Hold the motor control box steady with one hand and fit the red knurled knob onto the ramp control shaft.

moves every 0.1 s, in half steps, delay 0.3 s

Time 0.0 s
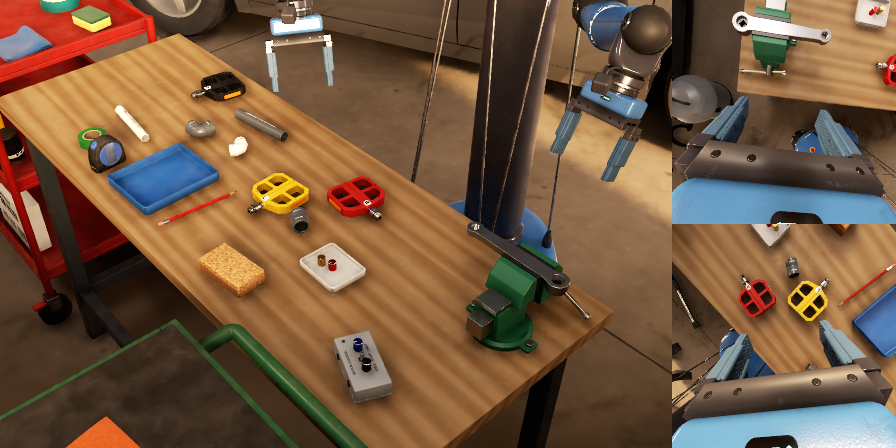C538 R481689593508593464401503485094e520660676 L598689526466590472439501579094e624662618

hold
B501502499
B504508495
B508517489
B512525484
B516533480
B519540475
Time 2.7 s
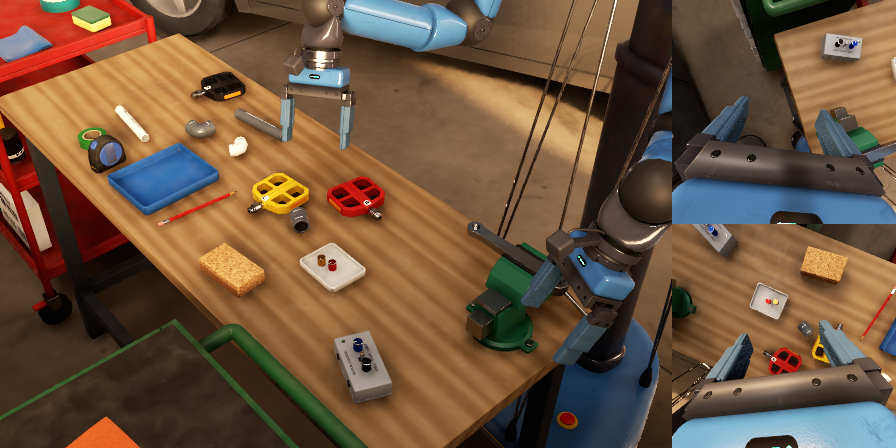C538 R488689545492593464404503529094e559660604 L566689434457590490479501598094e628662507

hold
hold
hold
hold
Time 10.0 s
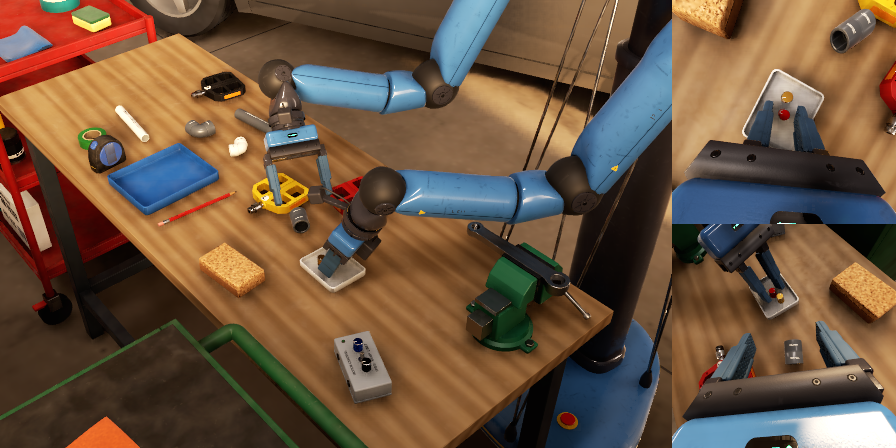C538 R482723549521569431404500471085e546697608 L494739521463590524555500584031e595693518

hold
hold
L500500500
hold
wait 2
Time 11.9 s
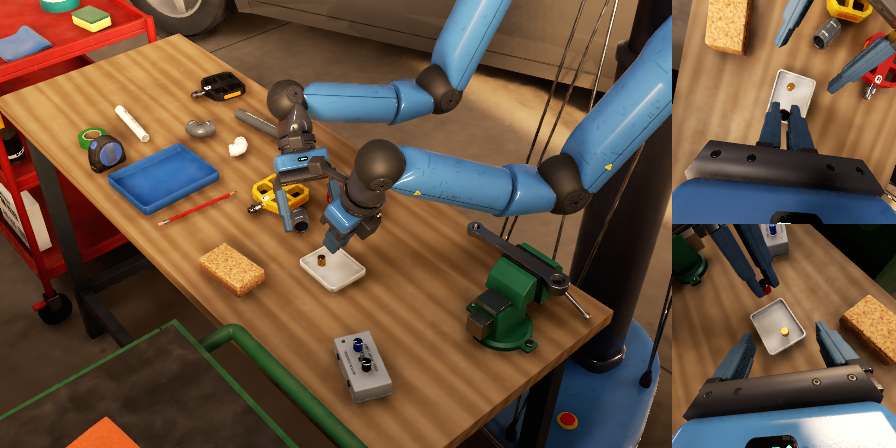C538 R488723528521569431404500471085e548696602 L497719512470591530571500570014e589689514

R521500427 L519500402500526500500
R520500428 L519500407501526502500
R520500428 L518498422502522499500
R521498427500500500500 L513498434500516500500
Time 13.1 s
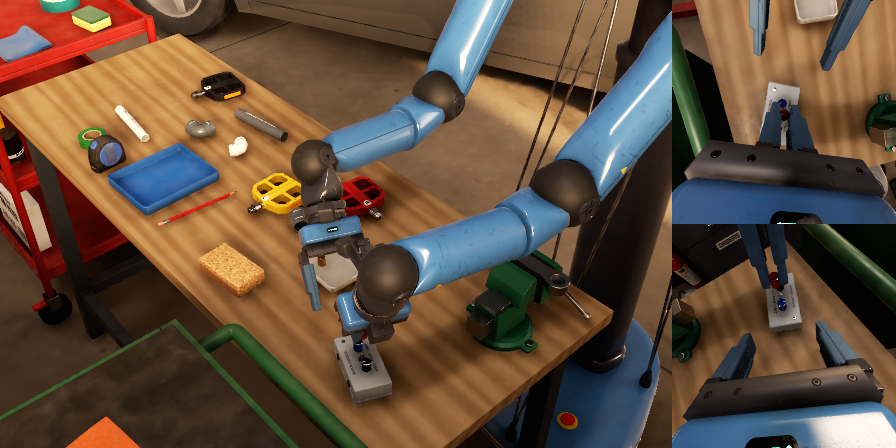C538 R502724480521569431404500471085e545687579 L507721463487590542595499530014e580672485

R503500497
R502502499 L501502502
R500502500
hold
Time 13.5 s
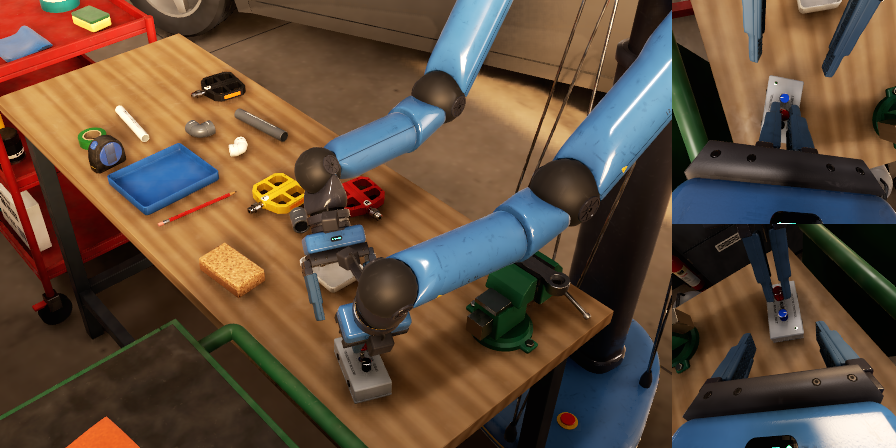C538 R503724477521569431404500471085e544685576 L507724462488590542596499529014e580670483

hold
hold
R502510493500500500497 L500500500
R504522486 L500502500
R504532482 L500504500
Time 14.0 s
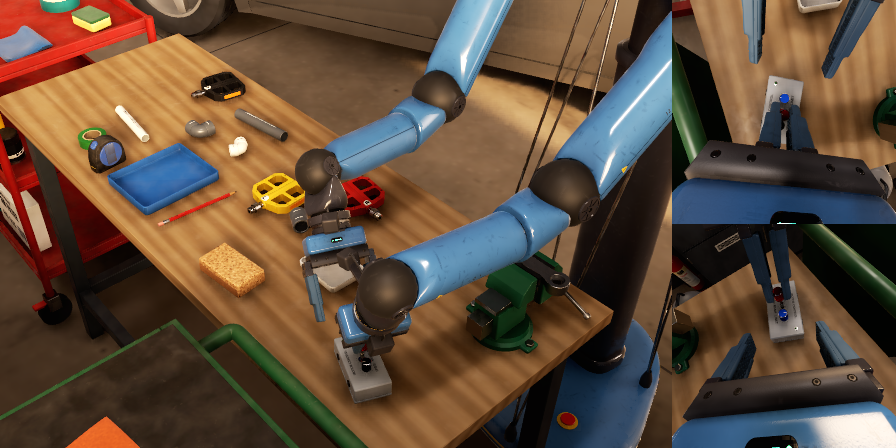C538 R503725477521569431404500471085e544685576 L507724462488590542596499529014e580670483

R505538479 L498504501
R504538482501500502494 L498504501
R504534486501500502492 L498504501
R505528490 L501504502
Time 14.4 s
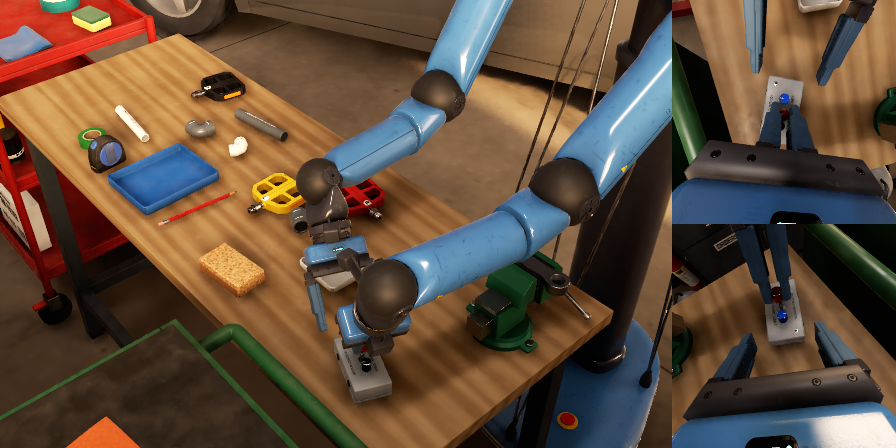C538 R503729474521569431404500471082e544684574 L507725462488590542596499529014e580670483

R504518492 L501502502
R501510497
hold
hold
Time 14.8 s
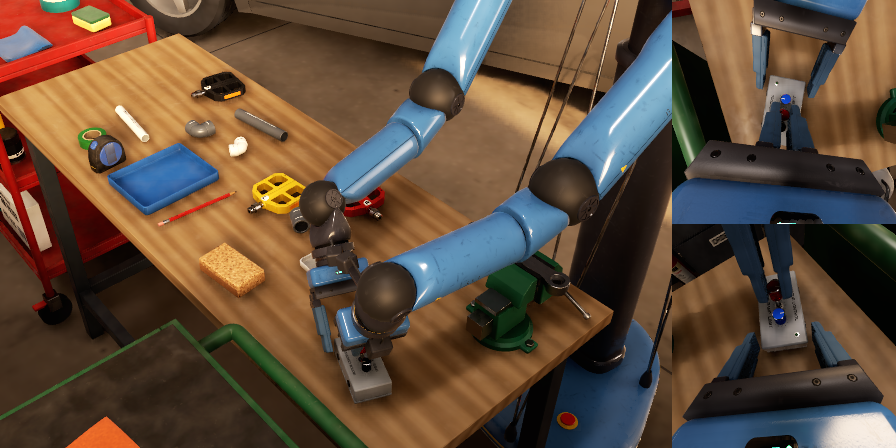C538 R504737470521570431404500471074e543681571 L507726462488590542596500529014e579670483

R500498500500500500460
R500500500500500500460
R500500500500500500460
hold
R500498500500500500460
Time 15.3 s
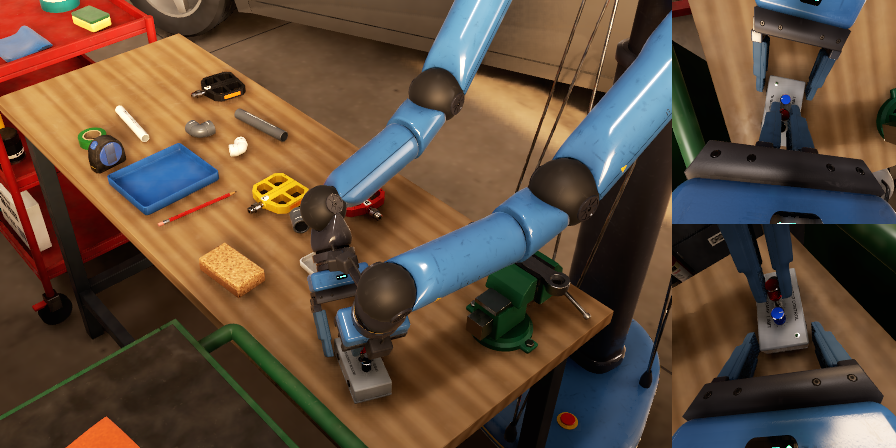C538 R505738470521570431404500471074e543681570 L507726462488590542596500529014e579670483

R501498502500500500490
R501498502500500500490
R500500500500500500490
R500502500
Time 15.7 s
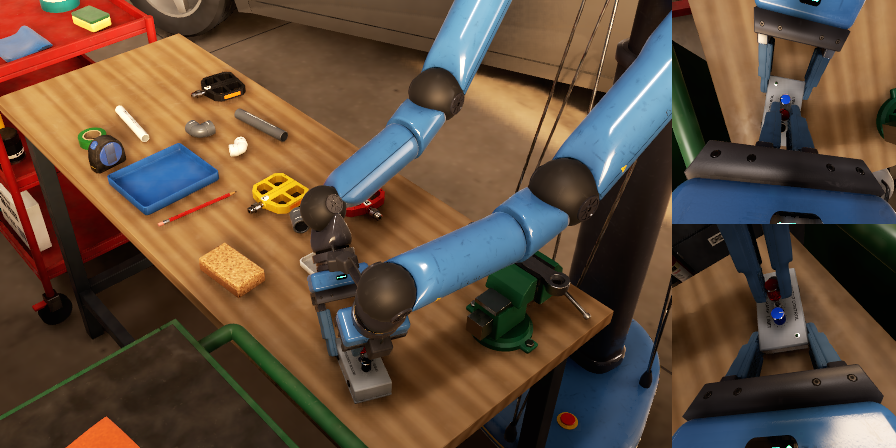C538 R504738470521570431404500471060e543681570 L507726462488590542596500529014e579670483

hold
hold
hold
hold
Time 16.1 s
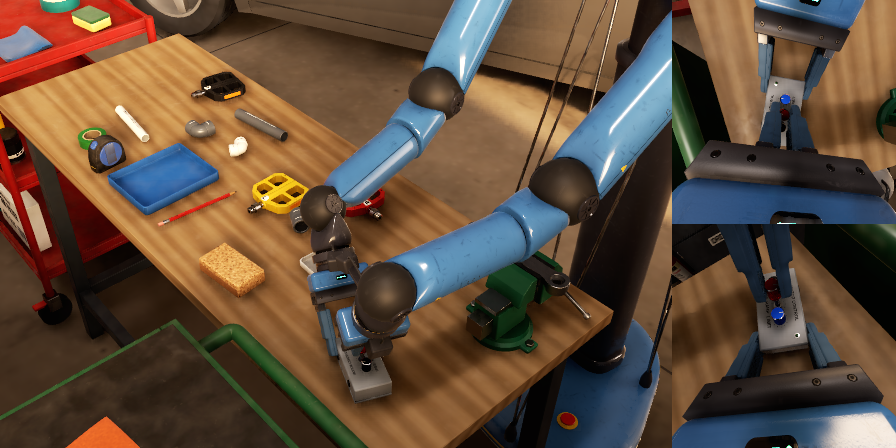C538 R504738470521570431404500471060e542681570 L507726462488590542596500529014e579670483

L500504500
L500508500
L500510500
L500510500
L500510500
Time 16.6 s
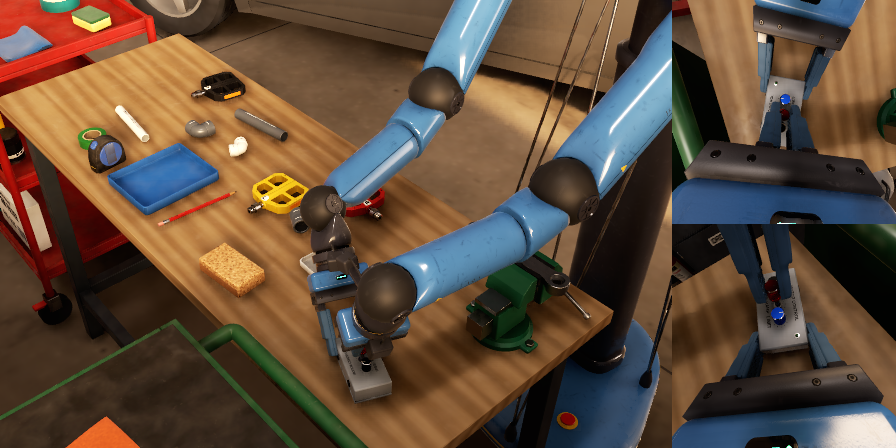C538 R504738470521570431404500471060e542681570 L507727462488590542596499529014e579670483

L500508500
hold
L500504500
hold
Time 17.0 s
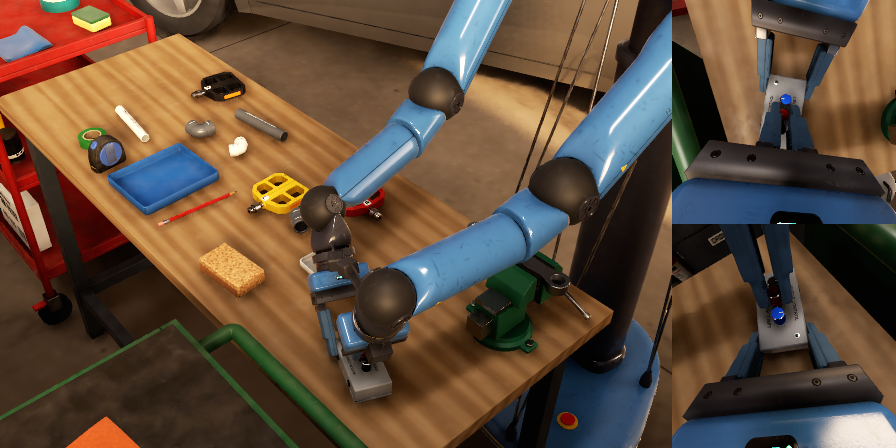C538 R504738470521570431404500471060e542681570 L507729462488590542596500529014e579670483

hold
L500508500
L500514500
L500518500
L500522500
L500526500
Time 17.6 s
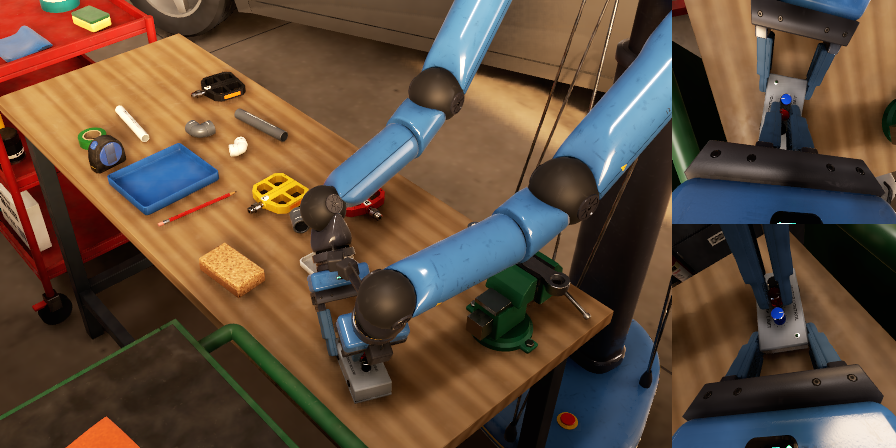C538 R504738470521570431404500471060e542680570 L507730462488590542596500529014e579669483

L500526500
L500524500
hold
hold
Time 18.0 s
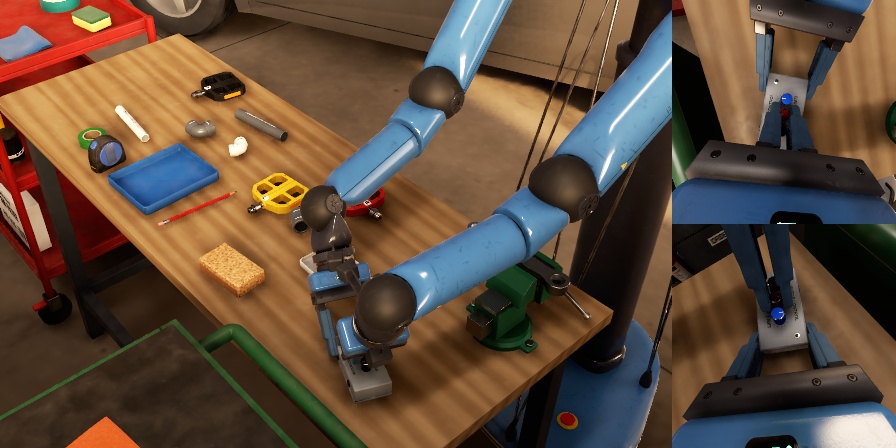C538 R504738470521570431404500471060e542680570 L507731462487590543596500529014e579668483

L500516500
L500508500
L500502500
L500496500
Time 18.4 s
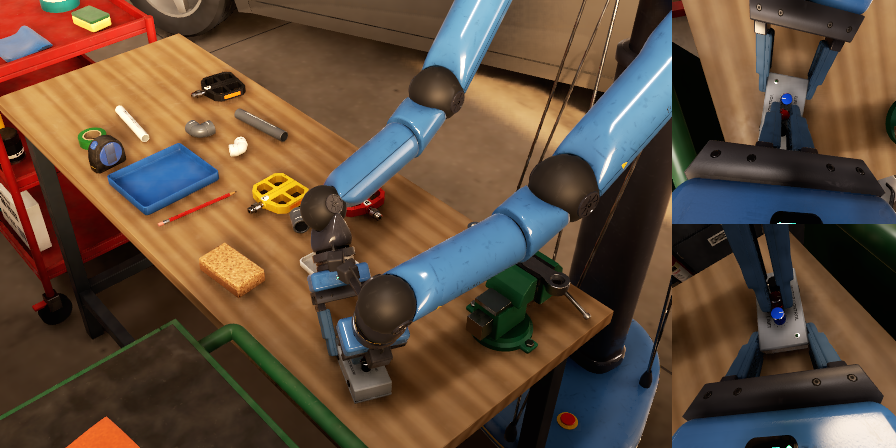C538 R504738470521570431404500471060e542680570 L507731462487590543596500529014e578668482

L500494500
hold
hold
L500496500
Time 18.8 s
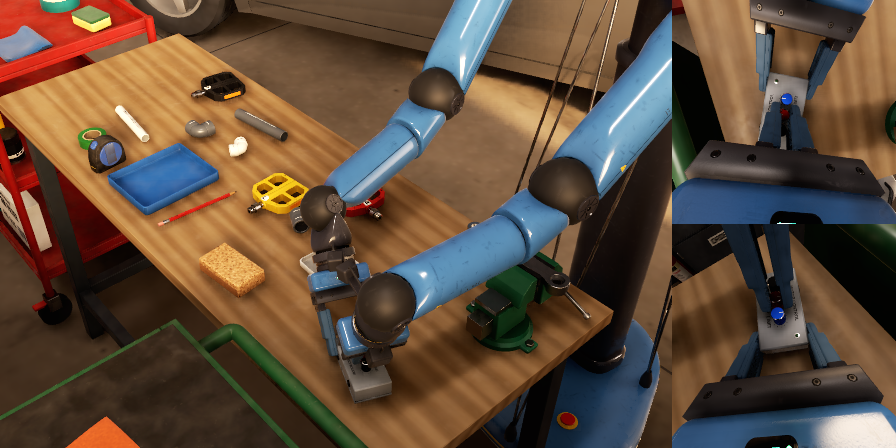C538 R504738470521570431404500471060e543681570 L507731462488590542596499529014e579669483

R500500500502500499520 L500498500500500500518
hold
hold
hold
hold
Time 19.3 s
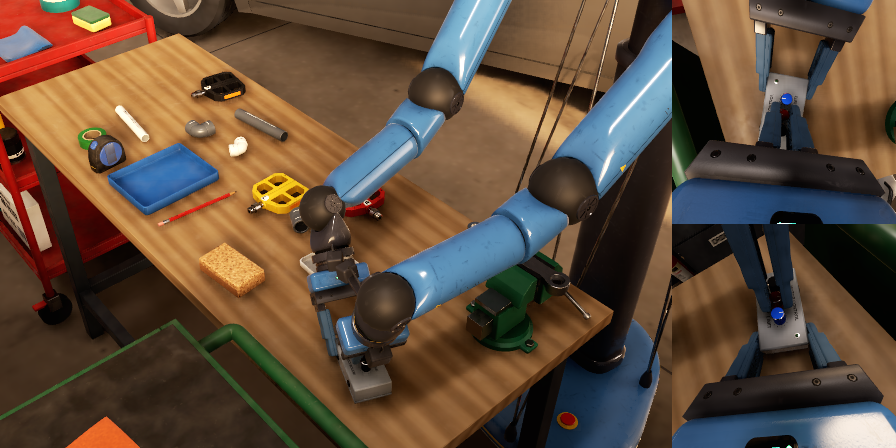C538 R504738470521570431404500470060e542681570 L507731462488590542596499529014e579669483

hold
R500496500 L500498500
R498492507 L502488499
R497484516 L502474499
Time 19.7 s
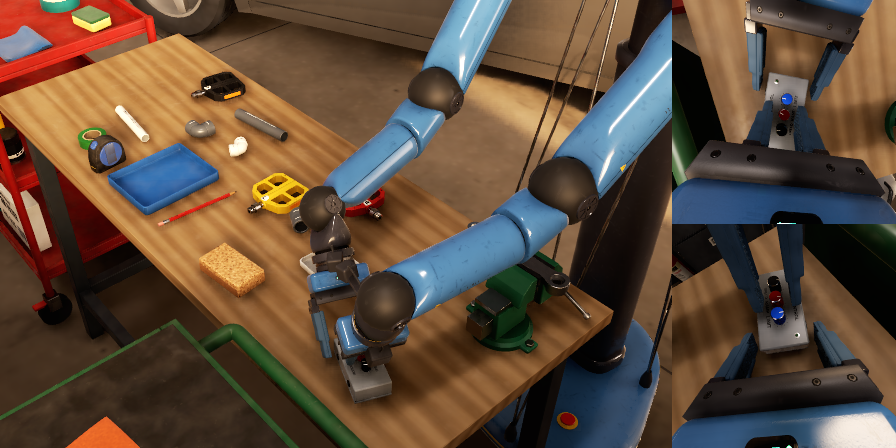C538 R504739470521570432404500471080e542680570 L507731462488590542596499529032e579669483

R493472528 L502458495500500500503
R490460539500500500505 L504444486500500500511
R488452546 L509434471
R487450547500500500506 L514432459500500500516
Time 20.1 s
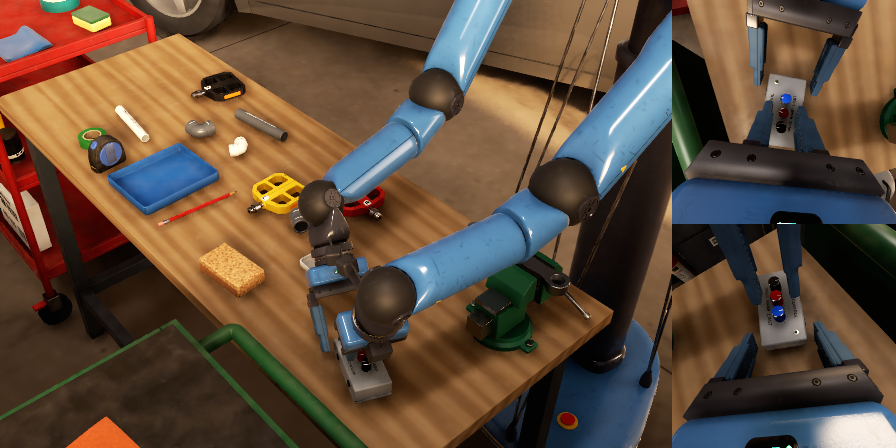C538 R504736472521570432404500471080e543682571 L507727462488590542596499529032e579670483

R488456540 L513440457
R490466533 L509450465
R493476523 L507464477
R496486514 L504478488
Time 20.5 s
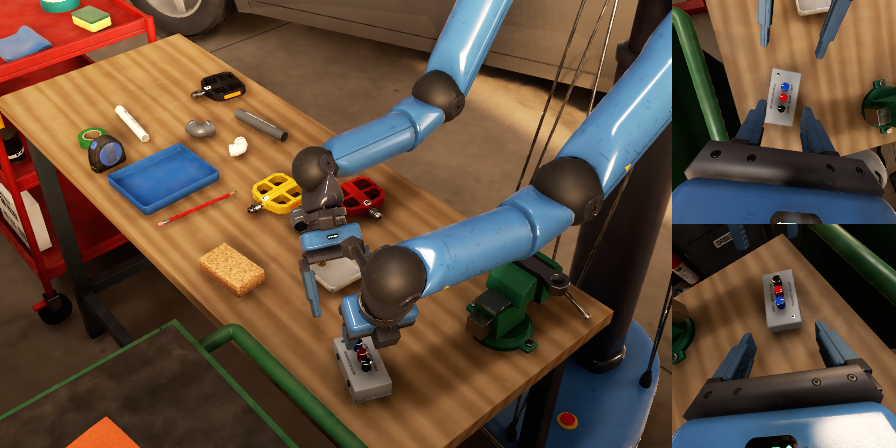C538 R501726482521570432404500471086e545687579 L509713455487590541596500530048e579667480

R500492506 L502490495
R501496502 L501498497500500500503
R500500500 L502500499
hold
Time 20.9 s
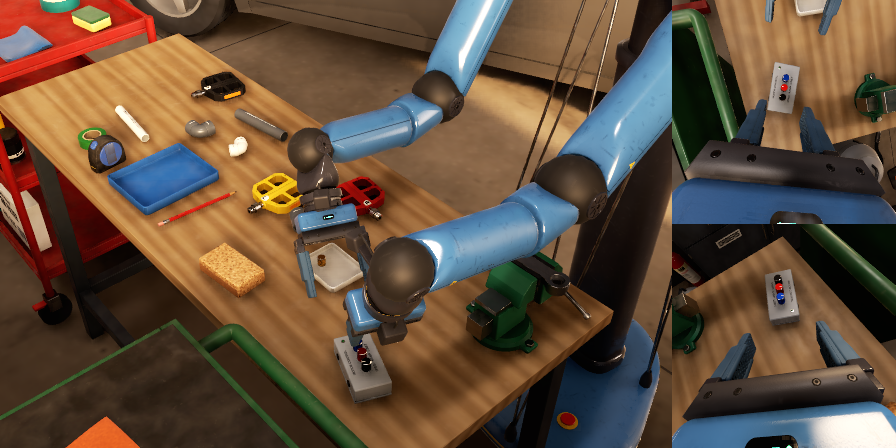C538 R499721487521570432404500471086e545688581 L510706450488590541596500529048e579663476

hold
hold
hold
hold
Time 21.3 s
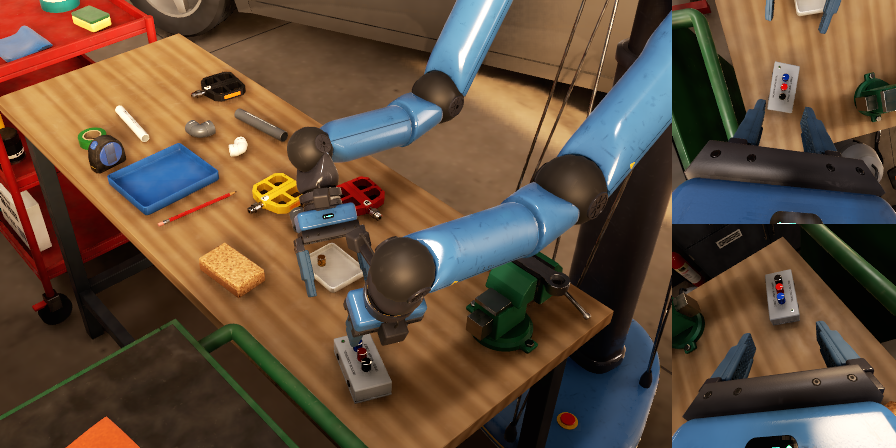C538 R499721487521570432404500471086e545688582 L510706450488590542596500529051e579663476

hold
hold
hold
hold
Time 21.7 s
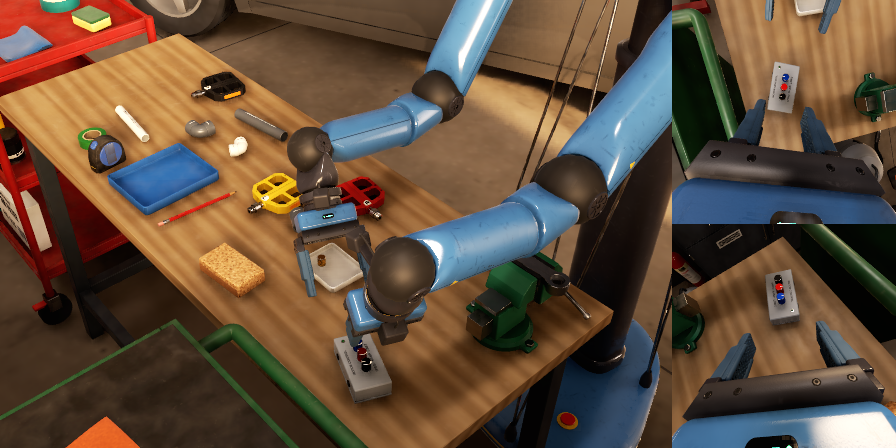C538 R499721487521570432404500471086e545688582 L510706450488590542596500529051e579663476

hold
hold
hold
hold
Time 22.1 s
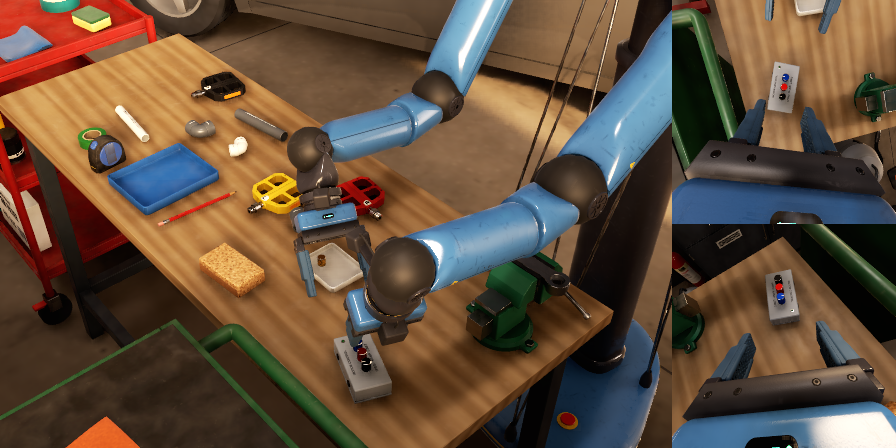C538 R499721487521570432404500471086e545688582 L510706450488590542596500529051e579663476

done
